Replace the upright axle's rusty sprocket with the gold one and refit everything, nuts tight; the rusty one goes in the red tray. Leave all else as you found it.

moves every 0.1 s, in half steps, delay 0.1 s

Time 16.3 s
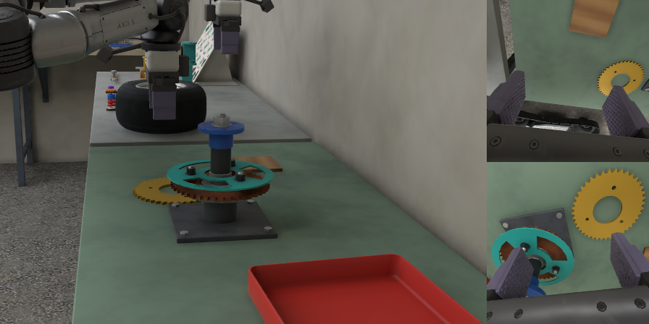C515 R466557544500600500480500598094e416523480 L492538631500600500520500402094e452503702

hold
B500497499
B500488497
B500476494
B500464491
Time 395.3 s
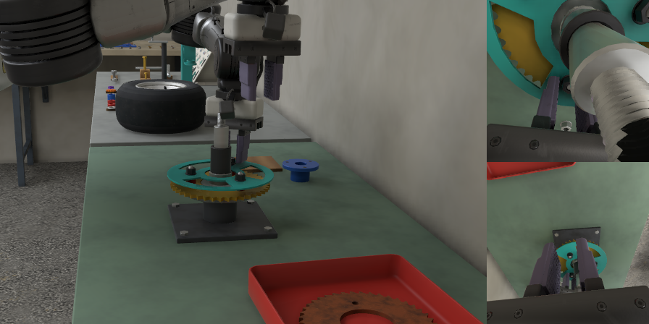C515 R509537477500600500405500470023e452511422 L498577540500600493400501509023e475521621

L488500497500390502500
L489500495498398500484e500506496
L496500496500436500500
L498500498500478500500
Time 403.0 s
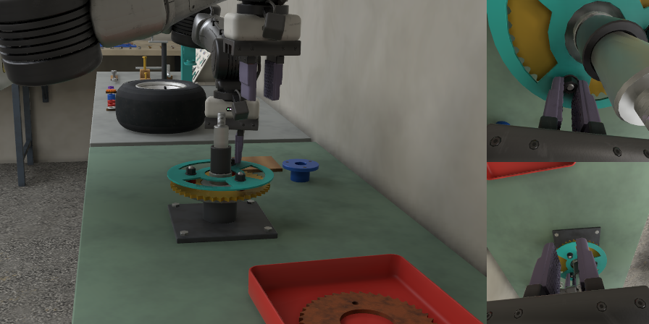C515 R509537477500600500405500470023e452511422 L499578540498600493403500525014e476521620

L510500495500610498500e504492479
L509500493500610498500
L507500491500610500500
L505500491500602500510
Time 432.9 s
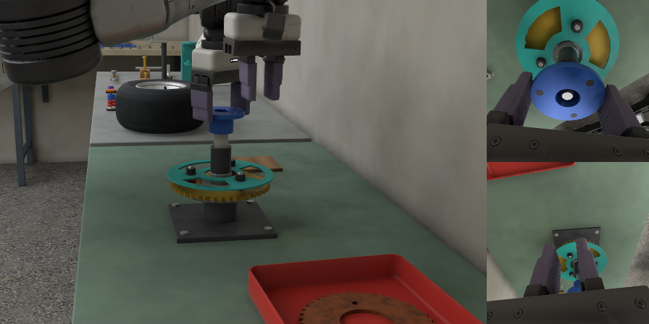C515 R509537477500600500405500470023e452511422 L494555524500600500432500427078e477503604

L500510500
L500510500
L500510500
L500510500
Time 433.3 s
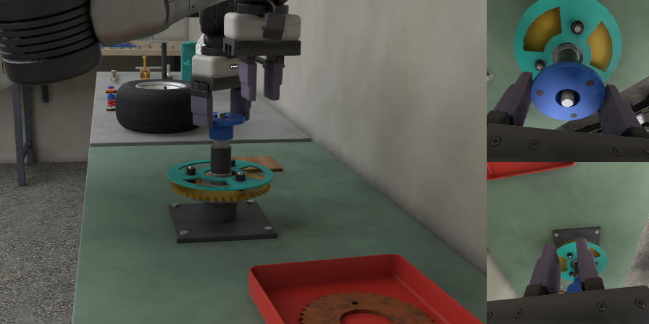C515 R509537477500600500405500470023e452511422 L494557524501600500432500427078e477505604

L500510500
L500510500
L502510500
L502510500
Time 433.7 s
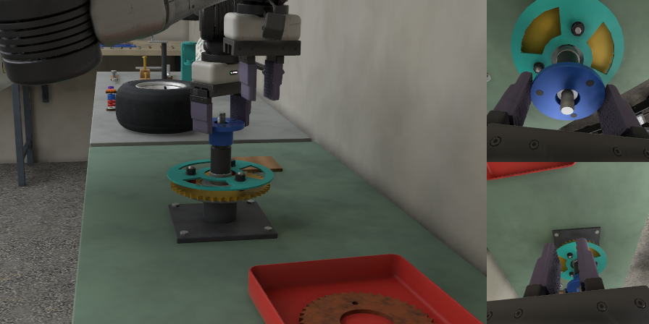C515 R509537477500600500405500470023e452511422 L494560524500600500432500427078e477506604

L500506500
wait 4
L500502500
hold
hold
L500502500500500500516
hold
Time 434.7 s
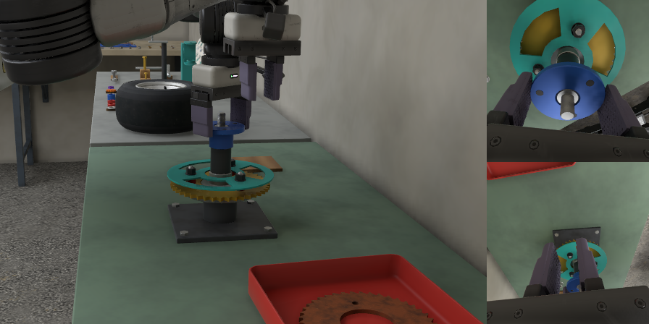C515 R509537477500600500405500470023e452511422 L494560524500600500432500427078e477507604

hold
L500502500
hold
hold
L500494500
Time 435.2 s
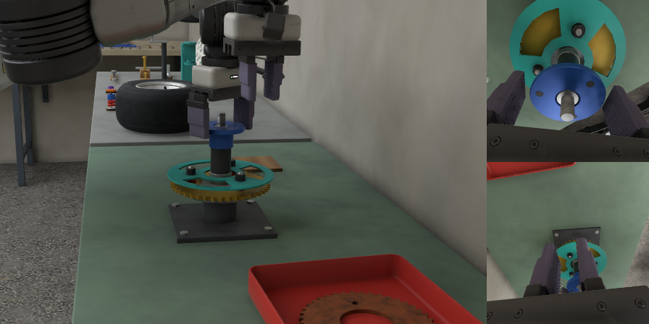C515 R509537477500600500405500470023e452511422 L494561524500600500432500427094e477507604

L500476500
L501456506500498500460
L504440522500490500460
L509442545500482500460e499460544
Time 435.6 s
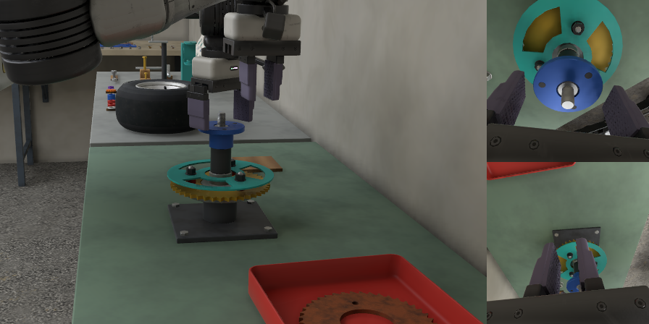C515 R509537477500600500405500470023e452511422 L494554525501600500433500426094e477502606

L513476571500470500500
L515510591500462502460
L516528601500456502464
L519534605500454500500
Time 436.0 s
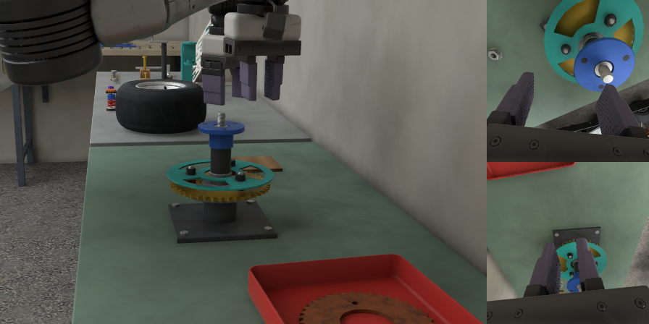C515 R509537477500600500405500470023e452511422 L497551542500600500453500412066e476501624

L519536607500454500500e481514592
L519536607500454500500e477514589
L519538605500454500500e474516581
L518548601500456502500e472522575
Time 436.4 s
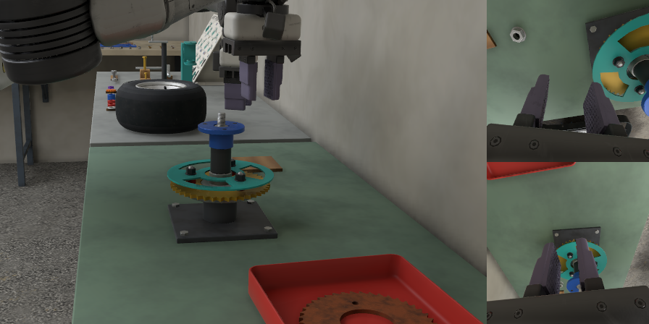C515 R509537477500600500405500470023e452510422 L502558566500600500487500401044e471505644

L515560589500462502500e472528563
L512570573500468500500
L510582555500476500500
L508588537500484500500
